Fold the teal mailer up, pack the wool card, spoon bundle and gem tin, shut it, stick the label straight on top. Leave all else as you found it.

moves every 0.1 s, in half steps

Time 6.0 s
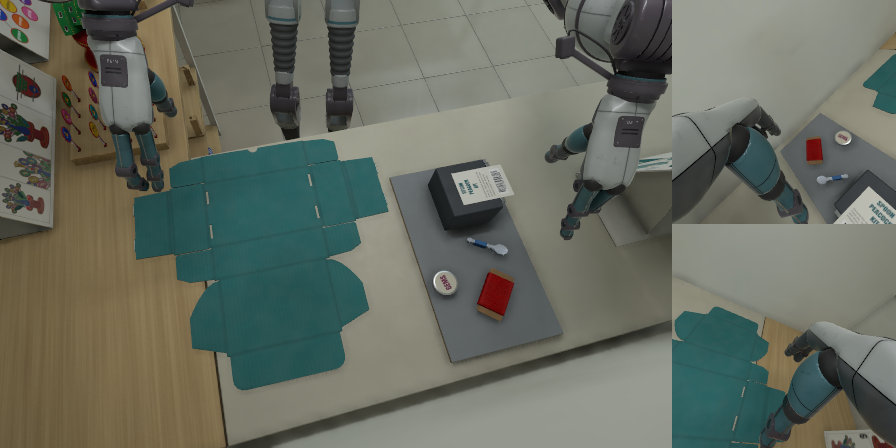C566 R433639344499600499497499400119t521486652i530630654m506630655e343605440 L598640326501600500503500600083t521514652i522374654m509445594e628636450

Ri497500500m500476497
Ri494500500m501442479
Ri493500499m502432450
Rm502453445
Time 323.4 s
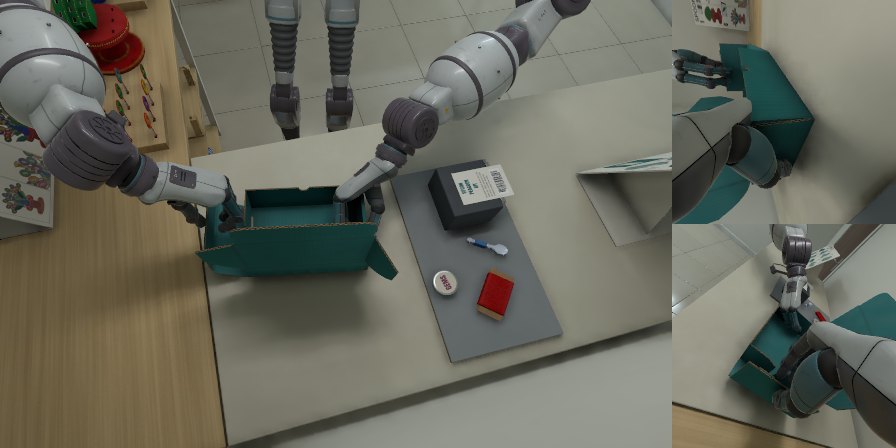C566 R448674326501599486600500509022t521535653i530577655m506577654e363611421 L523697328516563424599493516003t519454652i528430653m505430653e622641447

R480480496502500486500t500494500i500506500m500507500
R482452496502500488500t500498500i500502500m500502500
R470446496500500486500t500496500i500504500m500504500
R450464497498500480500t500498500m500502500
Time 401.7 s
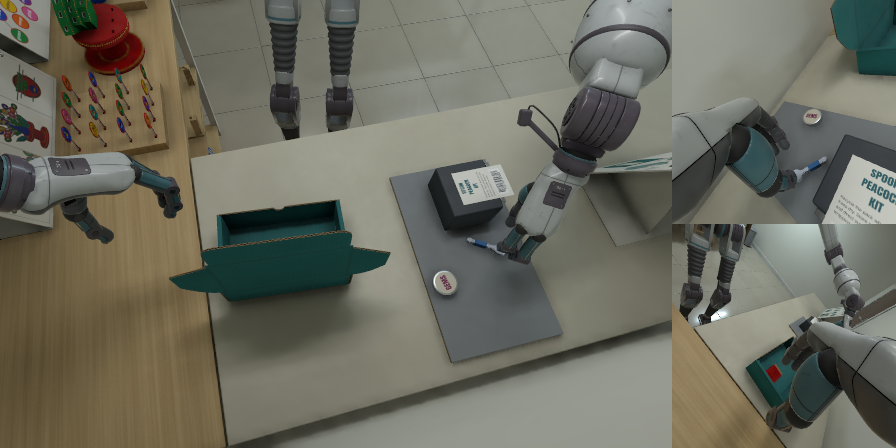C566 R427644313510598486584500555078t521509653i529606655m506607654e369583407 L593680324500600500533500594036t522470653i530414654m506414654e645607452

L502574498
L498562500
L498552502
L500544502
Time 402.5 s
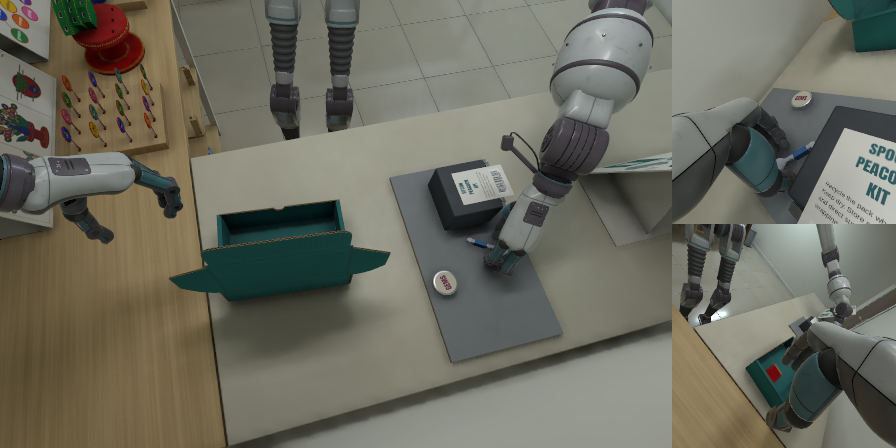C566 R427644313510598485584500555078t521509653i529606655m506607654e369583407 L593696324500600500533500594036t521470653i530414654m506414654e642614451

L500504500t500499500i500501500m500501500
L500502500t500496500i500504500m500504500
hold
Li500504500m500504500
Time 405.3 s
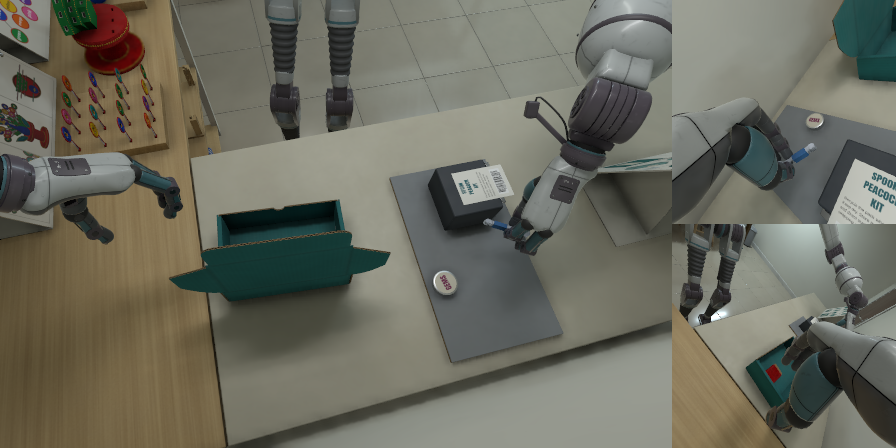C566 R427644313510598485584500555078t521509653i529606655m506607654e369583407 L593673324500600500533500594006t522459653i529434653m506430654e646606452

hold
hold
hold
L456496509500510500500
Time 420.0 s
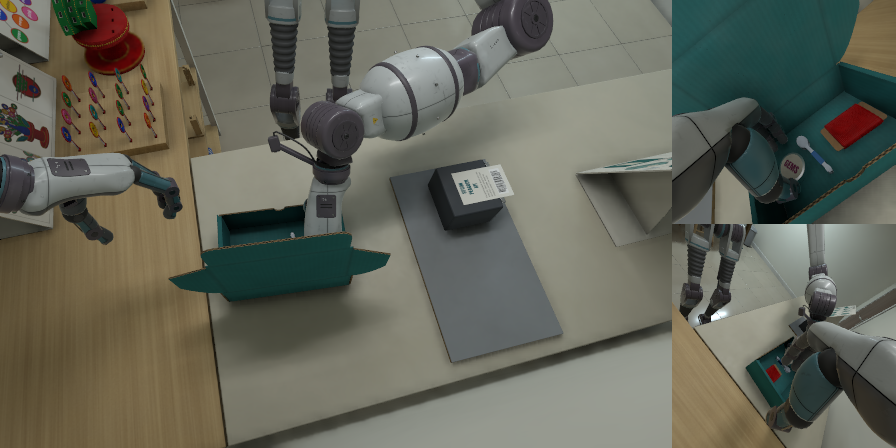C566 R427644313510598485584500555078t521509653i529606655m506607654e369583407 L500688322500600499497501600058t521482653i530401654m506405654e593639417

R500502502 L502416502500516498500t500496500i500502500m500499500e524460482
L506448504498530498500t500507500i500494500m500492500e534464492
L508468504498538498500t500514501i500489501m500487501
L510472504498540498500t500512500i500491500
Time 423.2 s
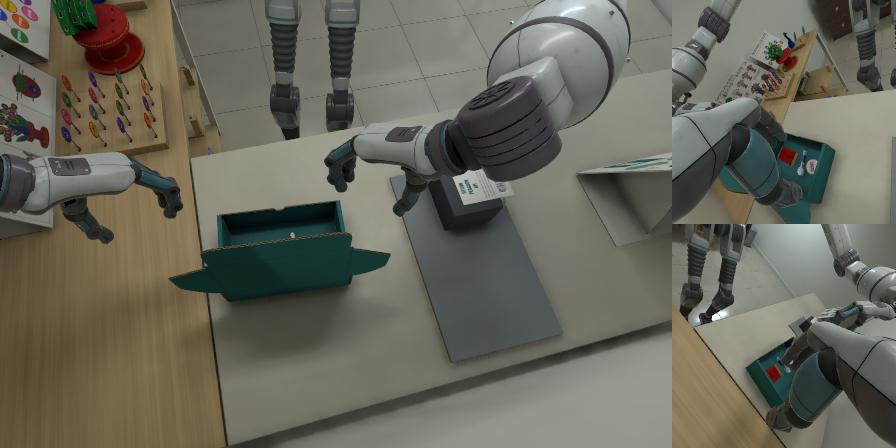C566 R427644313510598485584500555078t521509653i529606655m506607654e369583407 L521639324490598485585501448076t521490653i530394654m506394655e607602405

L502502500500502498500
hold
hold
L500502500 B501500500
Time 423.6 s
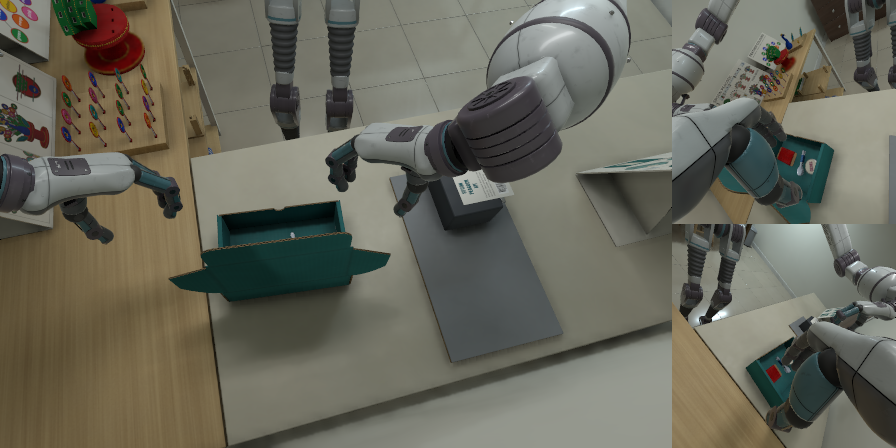C566 R427644313510598485584500555078t521509653i529606655m506607654e369583407 L521639324490598485585500447076t521490653i530394654m506394655e607602405

B510500500
B524500500
B536500500
B538500500
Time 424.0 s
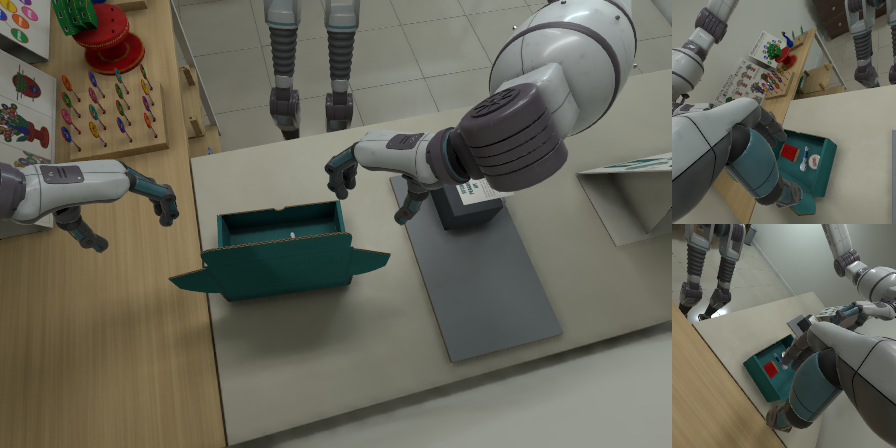C566 R427642307510598484584500555078t521509653i529606655m506607654e369583399 L521638318490598484585500447076t521490653i530394654m506394655e606602397

B527500500
hold
hold
hold
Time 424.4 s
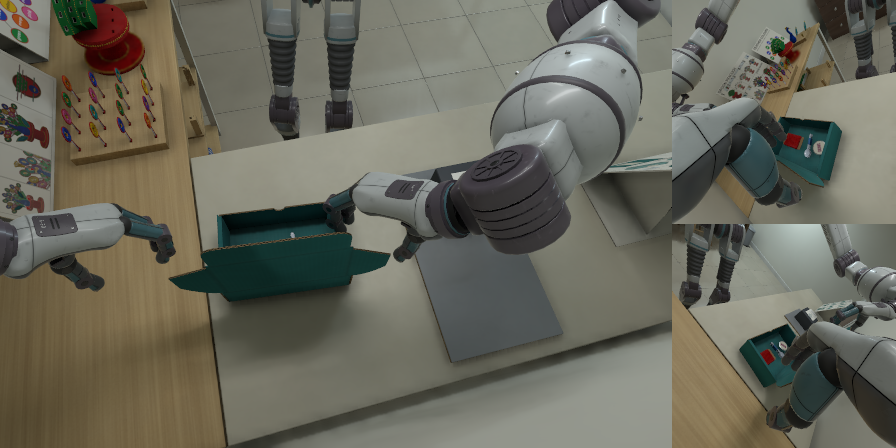C566 R427646295510599487584499555078t521509653i529606655m506607654e369583391 L521641306491599487585501447076t521490653i530394654m506394655e606602389

hold
hold
hold
hold
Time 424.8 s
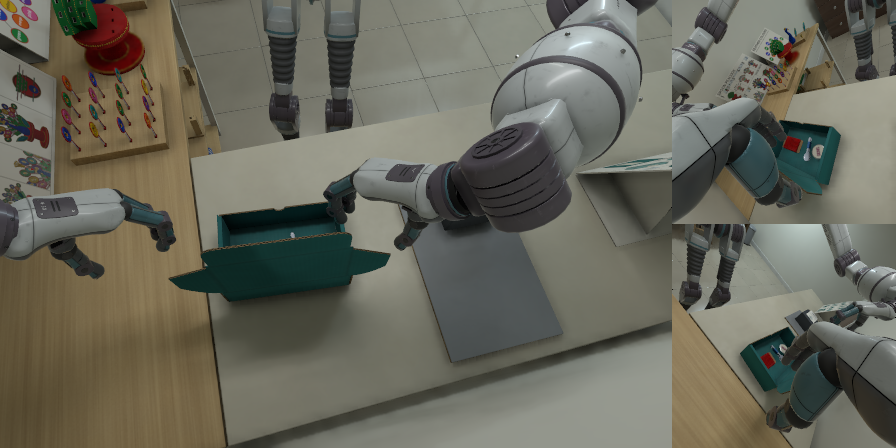C566 R427645298510599486584500555078t521509653i529606655m506607654e369583392 L521640310491598485585500447076t521490653i530394654m506394655e606602390

hold
hold
hold
R546496489500486500500 L488518478
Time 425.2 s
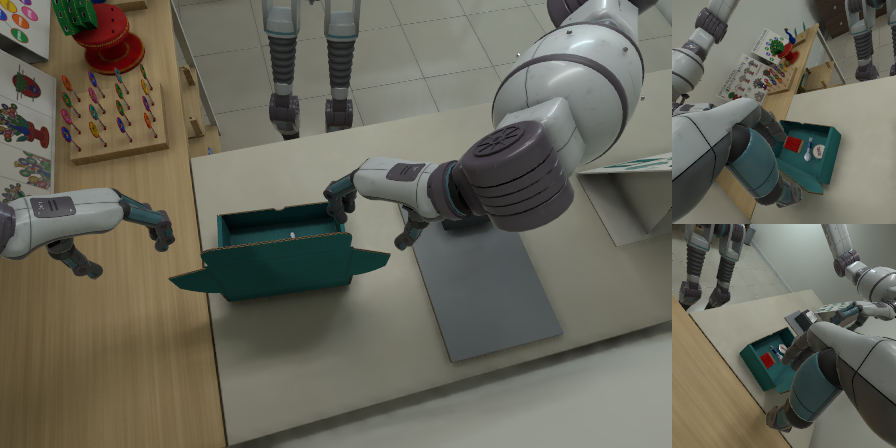C566 R427643299510598485584500555078t521509653i529606655m506607654e369583392 L521639310490598485585500447076t521490653i530394654m506394655e606602390

R592494473502470500500 L479532456502500500500
R622488468502462500500e613488429 L480528462
R614488472500464502500e613484437
R576486487498476502500e577488461
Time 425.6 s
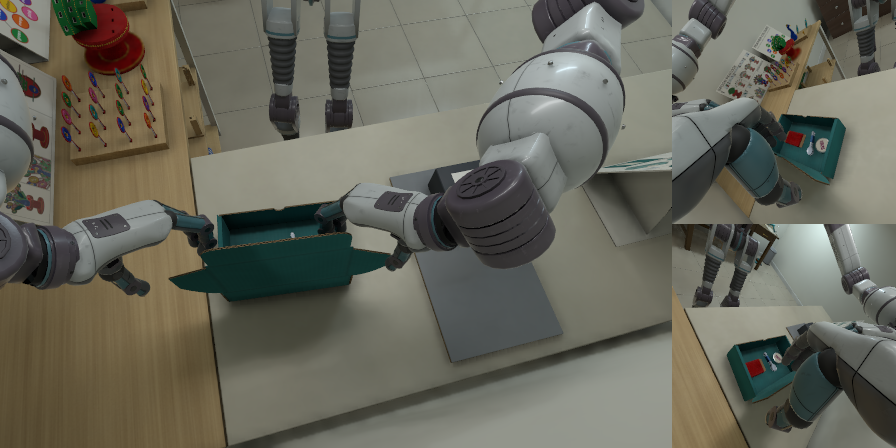C566 R447642294513599489569499572078t521509653i529606655m506607654e388582381 L518644303490599487585501447076t521490653i530394654m506394655e600603387

hold
hold
hold
hold
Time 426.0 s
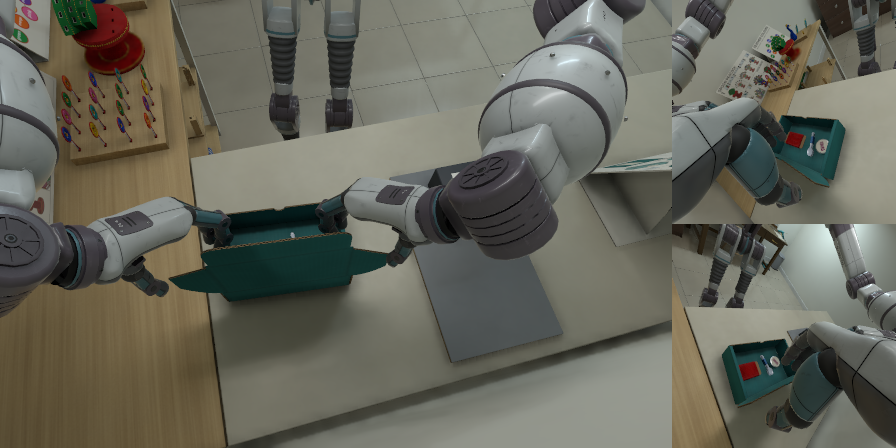C566 R450641294513599489566500575078t521509653i529606655m506607654e392581379 L517643305491598486585500447076t521490653i530394654m506394655e600603387

L502504496
R506500498
R506498498
hold
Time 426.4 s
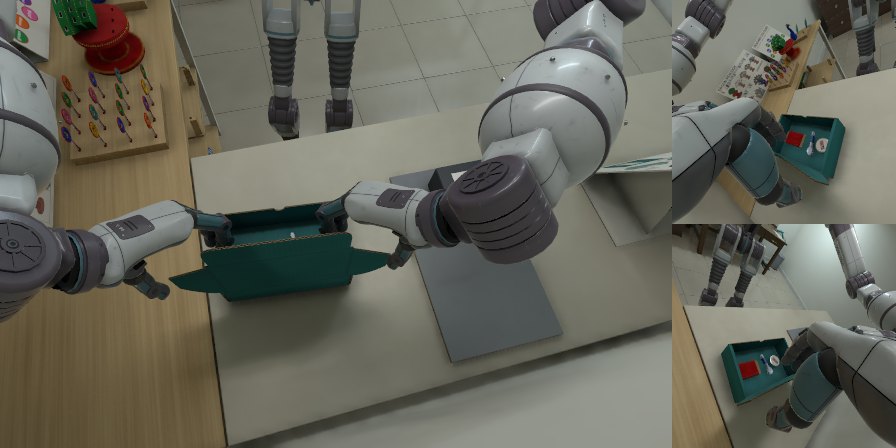C566 R451641294513599489566500575078t521509653i529606655m506607654e392581379 L518643304490599486585501447076t521490653i530394654m506394655e600603387

hold
hold
hold
R498536498 L504538498
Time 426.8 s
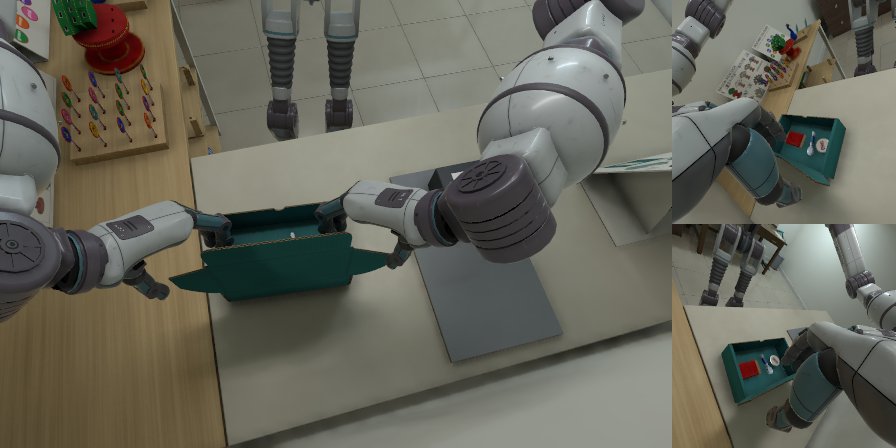C566 R451641293513599489566500575078t521509653i529606655m506607654e392581379 L518643304490599486585500447076t521490653i530394654m506394655e600603387

R498568498t500501500i500499500m500499500 L506570496t500498500i500502500m500502500
R500578498502502500500t500503500 L502572498500498498500
R502550496t500507500i500496500m500498500e506518500 L498534496500496498500t500497500i500502500
R502518498498502500500t500502500i500498500m500497500 L496504498498492500500t500499500
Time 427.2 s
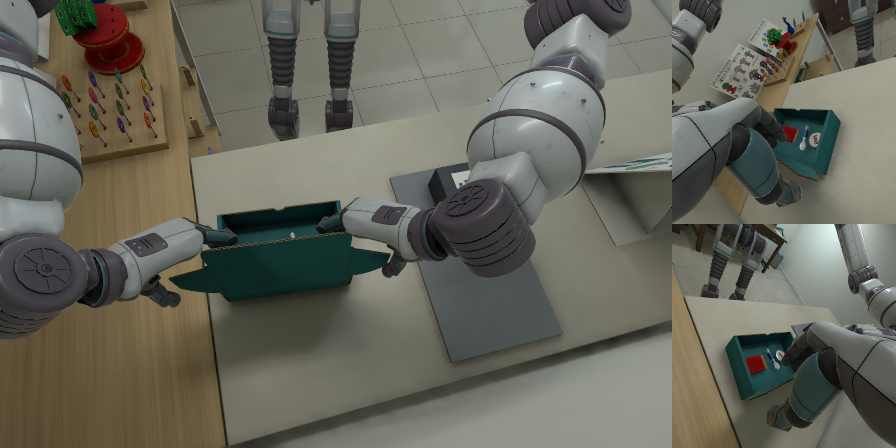C566 R451653293513599489567499574074t522512653i529605655m506606654e395587379 L518655303491599486585500448072t522488653i530395654m506395655e599608388

R504510506498504500500t500504500i500496500m500495500 L494504506500492500500t500496500i500503500m500501499
R506504506500504500500t500499500i500501500m500499500 L494502508500492500500t500499500i500502500m500502500
R506498502500504500500t500504500i500498500m500499500 L494498502500490500500t500496500i500505500m500505500e510496504
R506502500500506500500t499500500m500499500 L494502500500490500500t500495500i500505500
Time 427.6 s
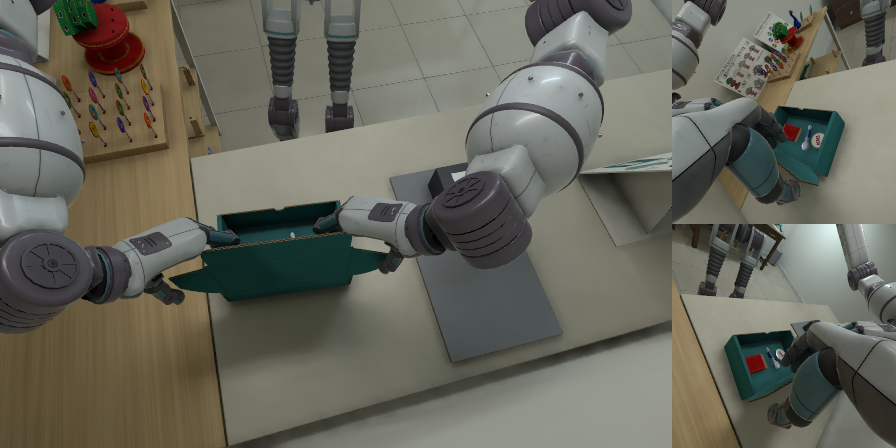C566 R452654294513599488569500573069t522514653i529603655m506603654e394588379 L517655304492599485589500453068t522486653i530398654m506398655e600608389

R506504504500508500500t500504500i500495500m500495500 L494502504500490500500i500505500m500505500
R504500506500510500500t500504500m500495500 L494500506500488502500t500496500i500505500m500505500
R502496506500510500500i500495500m500495500 L496498506500486502500t500496500i500505500m500505500
R504498508500512500500t500504500i500495500m500495500 L494500510500482500500i500505500m500501500
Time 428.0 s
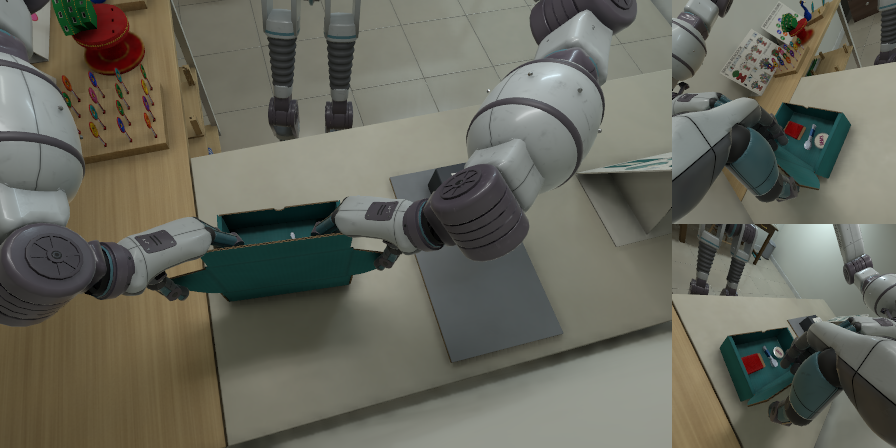C566 R453655294511599487573500568060t522518653i529598655m506598654e391588381 L516655305493599485592500461056t522481653i530405654m506404655e603609391

R506500508500516500500t500504500i500495500m500495500 L494502512500476500500t500495500i500505500m500499500
R504500510500524500500i501494500m500495500 L492502512500470500500i500505500
R502498512500530498500t500505500i501494500m500501500 L492500512500466500500t500495500i500504500
R502500516500532498500t500499500i500494500m500501500 L492498514498466500500t500502500i500504500
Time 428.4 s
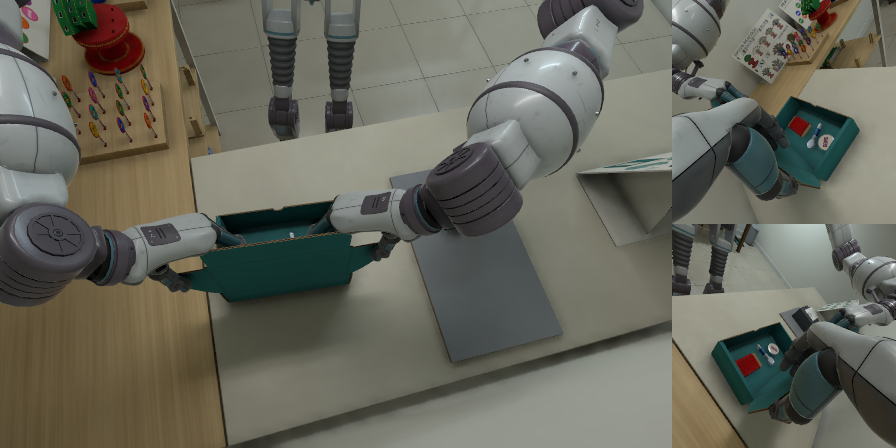C566 R454655296509599486583501556051t521521654i530591655m506593655e383589384 L515655307497599484598500480050t521478653i530411654m506403655e608610394

R502500516500532498500t501504499i500498499m500498499e450498529 L492498514498468502500i500504500
R504500514500530498500t501509499i500496499m500496499 L494500510500474502500i500504500
R504500510500526498500t502515498i500494498m500494499 L494500506500480502500i500504500
R504502506500522498500 L496502504500484500500i500504500e512494506
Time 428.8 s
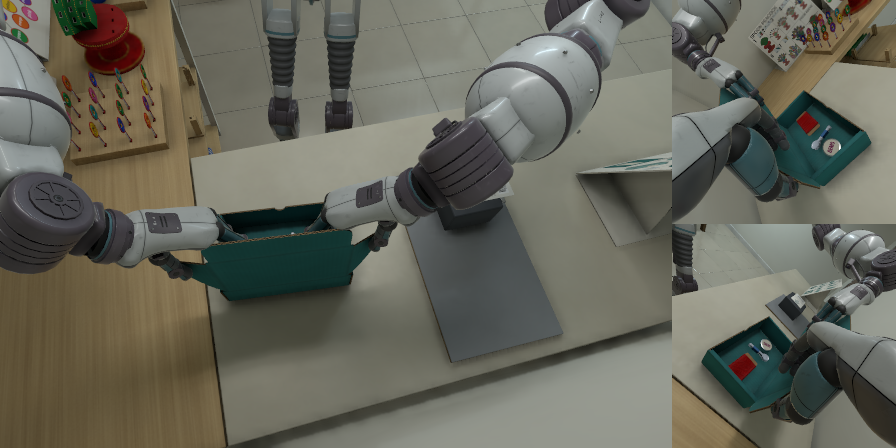C566 R454655299506599484593500538045t520525653i530585654m506593654e375589389 L513655309500599483600500499051t520481653i530416654m506403655e612611398

R504500504500518500500t502513498i500494499m500492499 L494500502500486500500i500504500
R504498504500516500500t502511498i500496500m499493499 L494498502500486500500i500504500
R504500506500516500500t502510498i500496500m499493499 L494500504500486502500i500504500
R504500506500516498500t502509499i500496500m500494500 L494500504500488500500i500504500
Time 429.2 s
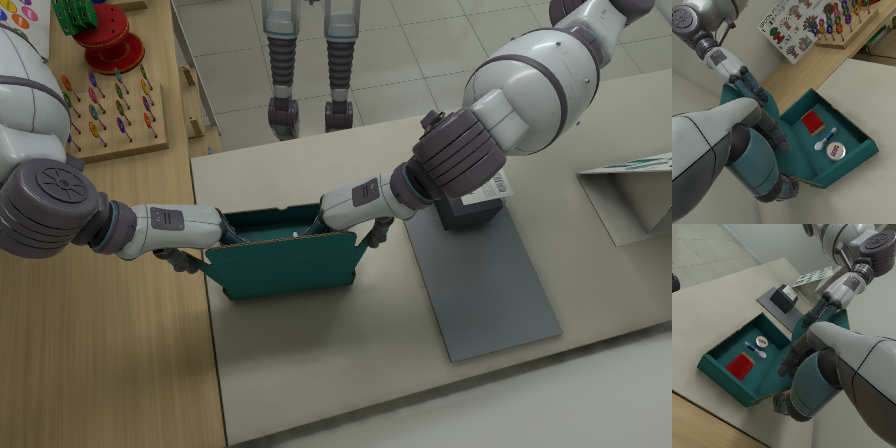C566 R454655300504599484596500528031t520532652i530580653m506588654e371589392 L512655309502599484600500508050t520482653i530420654m506403655e613610399

R506500504500514498500t502509499m500494500 L494500502500490500500i500505500
R506500502500510500500i500496500 L492500502500492500500i500505500
R506500502500508500500t502509498i500496499m500495499 L494502500500492500500i500505500
R506498502500508500500t502509498i500496499m500495499 L494500500498492500500i500505500
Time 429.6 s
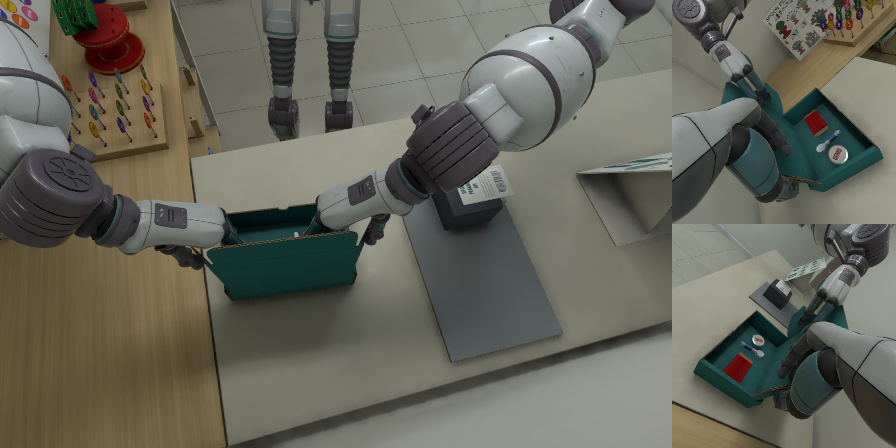C566 R455655300503599484598500519021t521537652i530574653m506582654e369588393 L511655310503599484599500516047t521483653i530426655m506403655e614610399

R506500504500508500500i500497499m500495499 L494500500498492500500i500505500
R506500504500508500500t501508499i500498500 Li500505500
R506500502498508500500i500498500m500497500 L498500500500498500500i500505500
Rt501507499i500498500 Lt501496500i500502500m500501500
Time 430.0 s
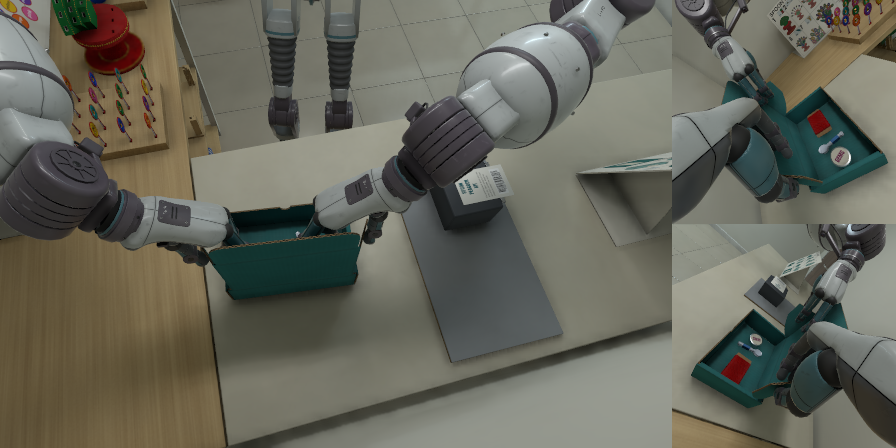C566 R456655301502599483599500513013t522541652i530571652m506577653e368588394 L510655310504599483598500519045t520483653i530432655m506403655e614610399

R504500500t501508498i500497500m500497500 Lt501490499i500503498m500502499
Ri500497500m500497500 Lt502485498i500505497m500504499
Rt501508498i500497500 Lt502482498i500506497m500505499
Rm500497499 L498500500t501486498
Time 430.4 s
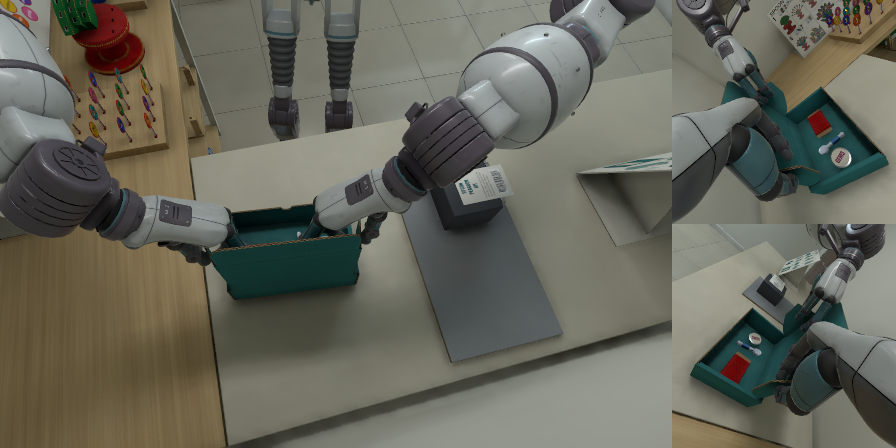C566 R456655301502599483599500512007t522544651i530568652m506574653e367588394 L510655310504599483598499520031t522474652i530438652m506407654e614610399

Rt500508498i500498499 Lt500488498i500505499m500504499
Rm500497499 Lt500490499i500505500m500504500
Ri500498500 Lm500504500
Lt501491499i500504500m500504500
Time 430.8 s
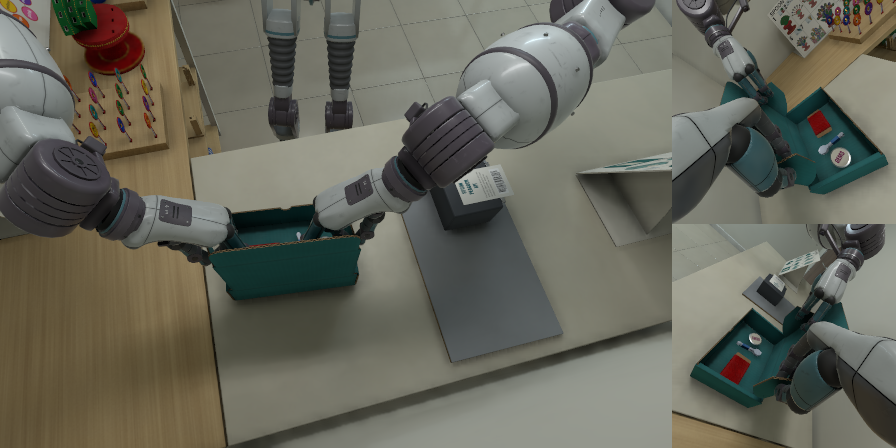C566 R456655301502598483599500512003t522546651i530566651m506573653e367588394 L510655310504599483598500520018t522466652i530443652m506412653e614610399

Rm500497499 Lt501491498i499505499m500505500
R500500500t500507499i500498500 L500500500t501491498i499505499m500505500
Rm500497500 Lt501490498m500504500
Rt500508498 Lt501489498m500503500
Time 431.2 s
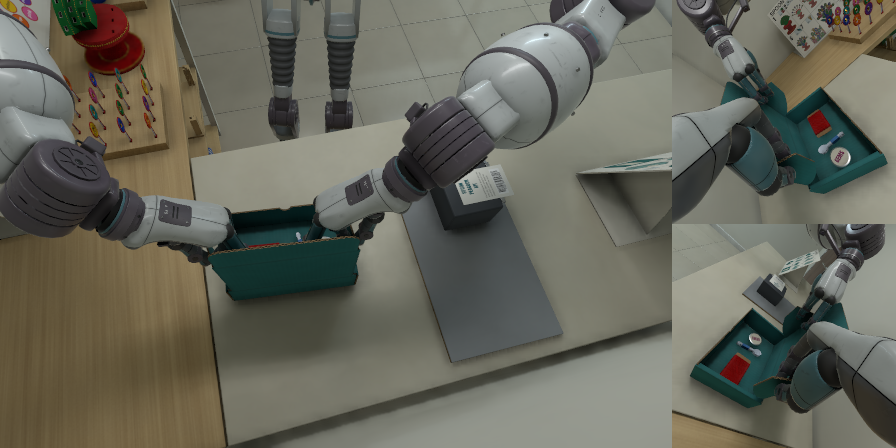C566 R456655301502599483599500512002t522546652i530565652m506573653e367588394 L511655310504599483598500520013t522464652i529445652m506417653e614610399

Rt501509497i500497499m500496499 Lm500503500
Rm500495499 Lt501488497i500504498
Lm500502499
Ri499496499 Li500505498m500502500
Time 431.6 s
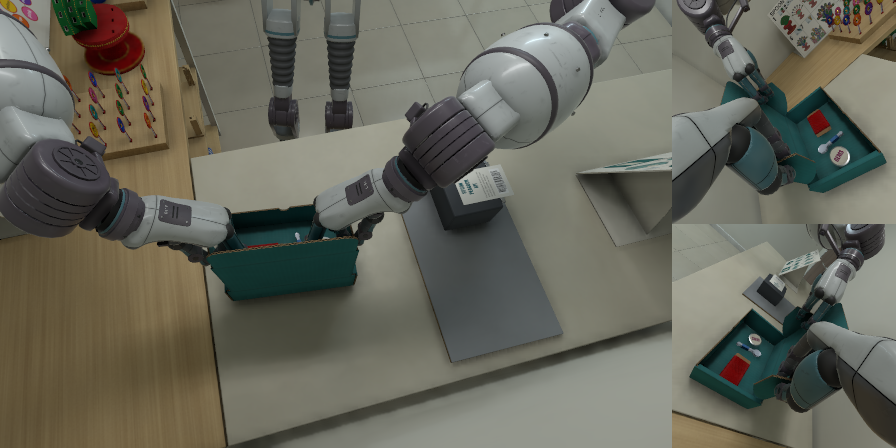C566 R456655301502598483599500513001t522547652i530565652m506571654e367588394 L511655310504599483598500520010t521463652i529444652m506420653e614610399

hold
Lt501489498
Rt500510497
Lm500501500
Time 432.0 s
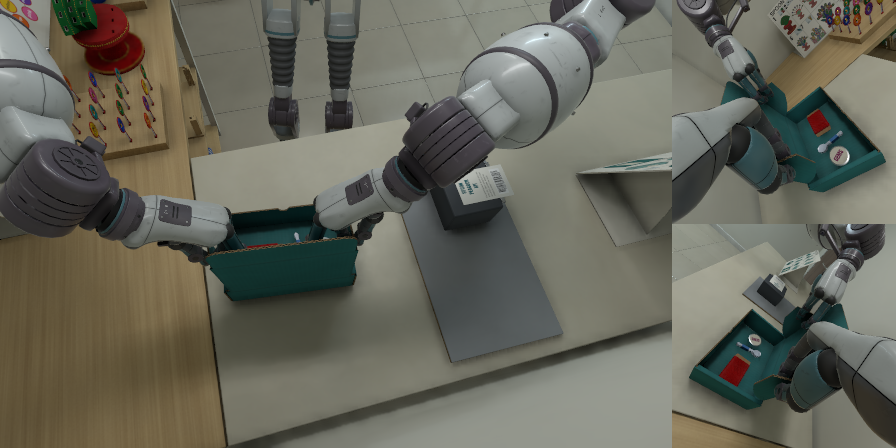C566 R456655301502598483599500513000t522546652i529565653m506570654e367588394 L511655310504599483598500520009t521463653i529445652m506422653e614610399

R502500502 L496500502t501488497
R504498502i500496499
L496500502
Ri500495498
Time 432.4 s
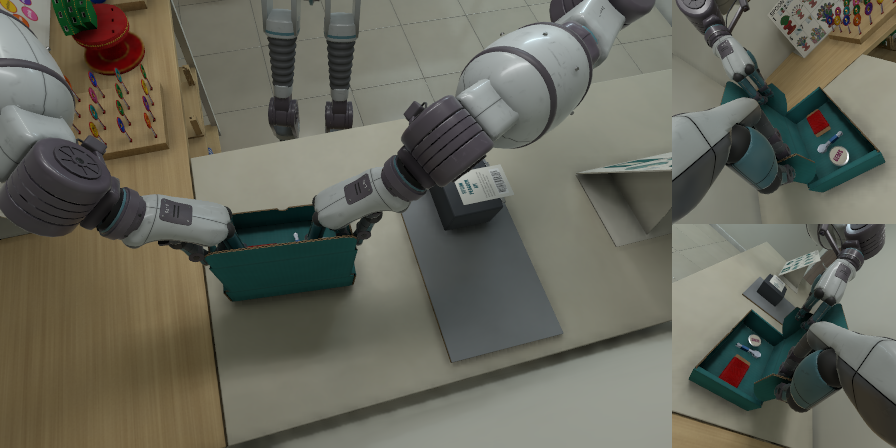C566 R456655301502599483599500513000t522546652i529565653m506569654e367588394 L510655310504599483598500520009t521463653i529445652m506422653e614610399

Rt500511497
hold
R504500502 L496500500
R510500504i500495498 L490500502
R514502510494500498500 L486502506494500500500
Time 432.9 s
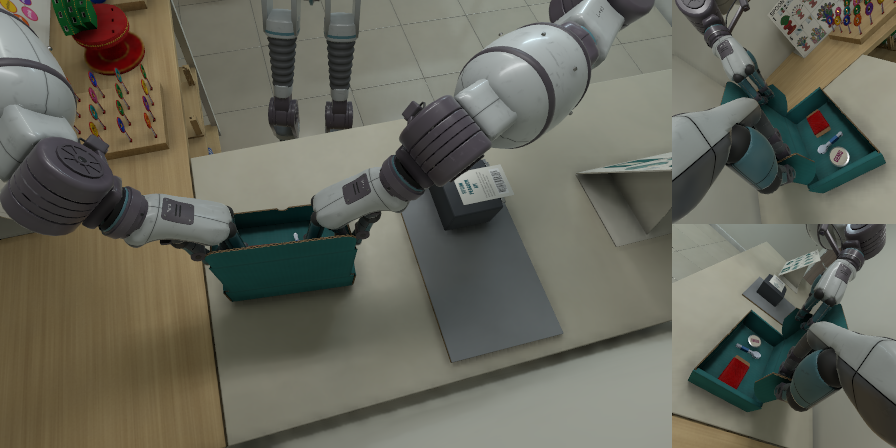C566 R457655302502598483599500512000t522546652i529565653m506568653e367588394 L509655310504598483598500520009t521463653i529444652m506422653e613611399

R508506522482500498500m500498499 L486508520482500498500
R500512534472500496500 L490514534470502496500
R495516542466500496500 L491518542466502496500
R495520540464500496500e441512557 L491520540466502496500
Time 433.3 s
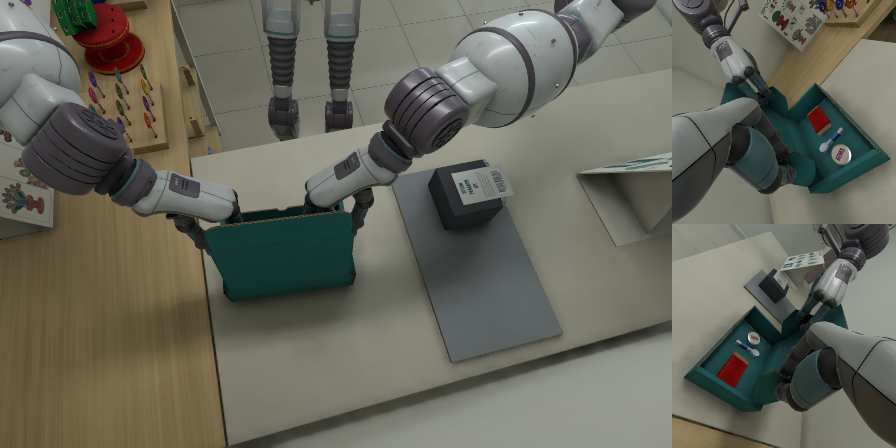C566 R457657308504593464599500512000t522546652i529565653m506567652e358590402 L508657316507593464598500520010t522464653i529444653m506422653e618613404

R498522536464500496500e445510557 L494522536466500496500
R498524534466498494500e451514555 L494526534464502496500
R498528534466498494500 L494528534464502496500
R496528532466498496500 L494530532466502496500
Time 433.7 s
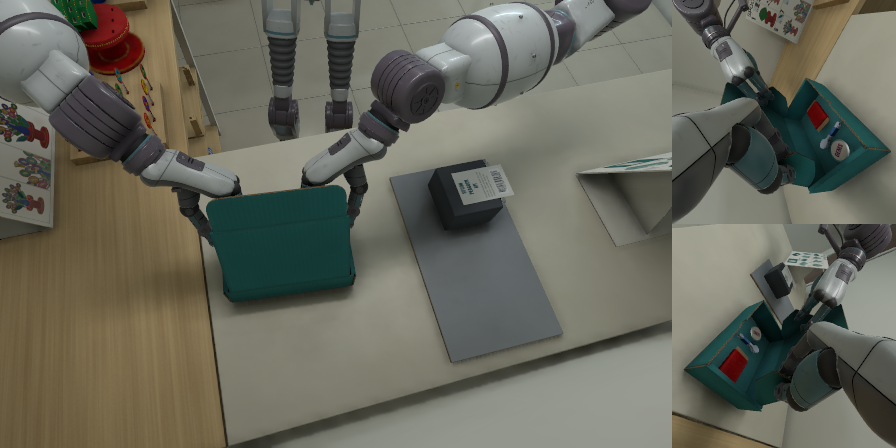C566 R456661313508582443599499512000t522546652i529565653m506567652e348593413 L507661322510582443598501519010t522464653i529444653m506422653e623618412

R496530530466500496500 L494532530466500496500
R498532528466500496500 L496534528464502496500
R500536528464498494500 L496538528464502496500
R500530524468498496500 L496532522468502496500
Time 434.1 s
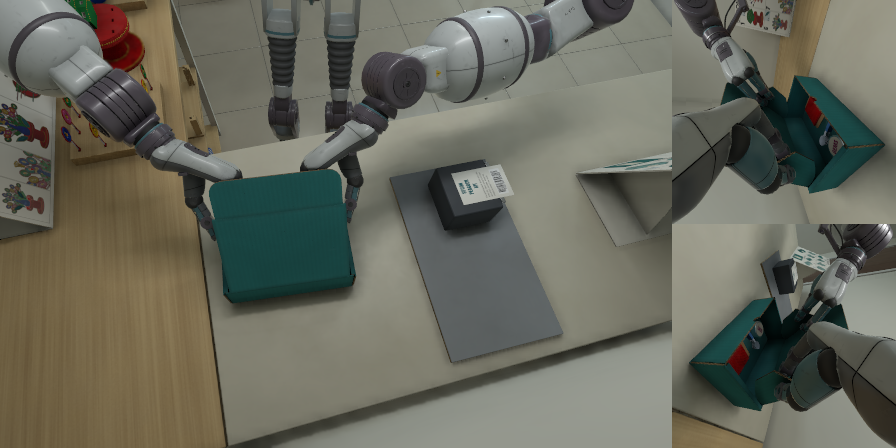C566 R456666318511566425599498513000t522546652i529565653m506567652e342598422 L506667327513566426598502519010t522464653i529444653m506422653e625628422

R500520516480498498500 L496522512480500498500
L498508502
L498502498
hold
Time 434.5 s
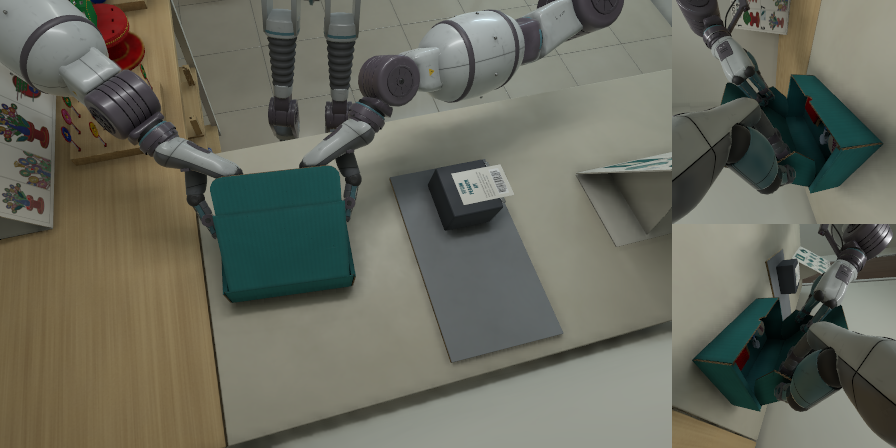C566 R456667319511561422599499513000t522546652i529565653m506567652e341602426 L506668328513561422598503519010t522464653i529444653m506422653e625632426

Rt500507498i500496499 Lt500491498i500503499
Rt500502500i500499500 Lt500498500i500501500
Rt500499500i500501500 Lt500501500i500499500
Rm500501500 Lm500499500
Rt500500499i500501500m500502500 Lt500500499i500499500m500498500
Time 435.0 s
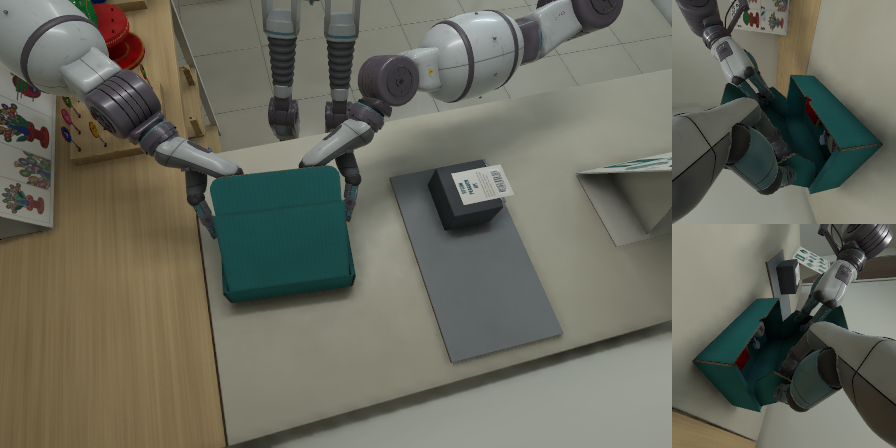C566 R456667320511561422599499513003t522543653i529566653m506567652e341602426 L505668328513561422598503519013t521467653i529444652m506422653e624633426

Rt501500499i500502500 Lt501500500i500498501
Rt501498499i500504500m500504500 Lt501502500i500496501m500496500
Rt501493500i500510501m500509501 Lt501503500i500490502m500495501
Rt500492500i500511501m500510502 Li500488501
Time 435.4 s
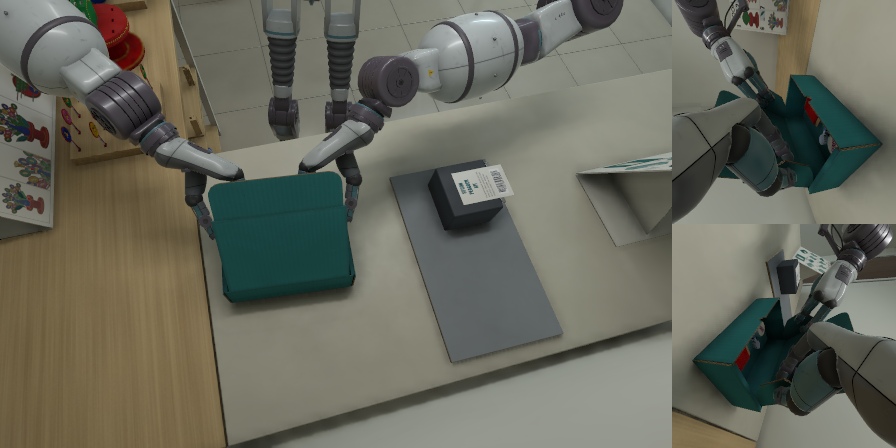C566 R456667319511561422599499514012t522539653i529571653m506572652e341602426 L505668328513561422598503519020t521470653i529439654m506418653e624633426

Rt500492501i500509501m500508502 Li501483502m500498501
Rm500505501 Li501486501m500500501
Ri500502500 Lt501498500i501490500m500502500
R498500500i500501500 L502500500
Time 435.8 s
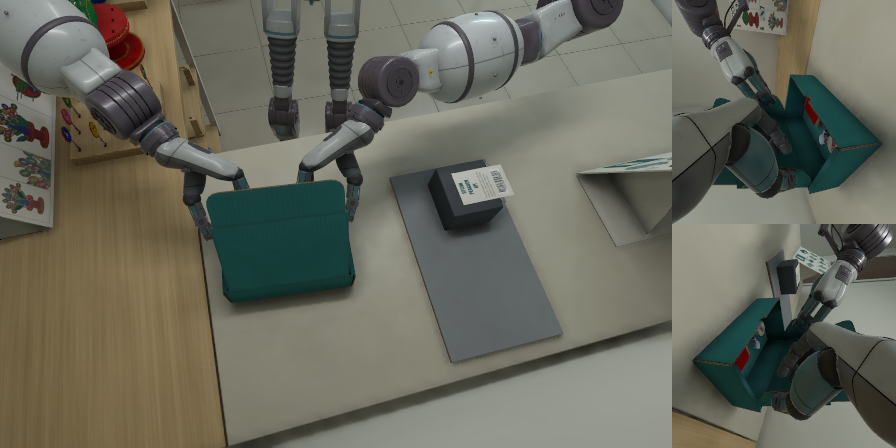C566 R456667319511561422599499514028t521531653i529579654m506580654e341602426 L506668328513561422598503519031t521471653i530423655m506416655e624633426

R490500502502498502500t500502499 L512500502502502498500t501497500m500503500
R482496506504496504500t500503499e492460496 L520498504504504496500
R484478518t500503500 L524496506504504496500t500497500m500501500
R490462532t500503500 L522492510502504498500
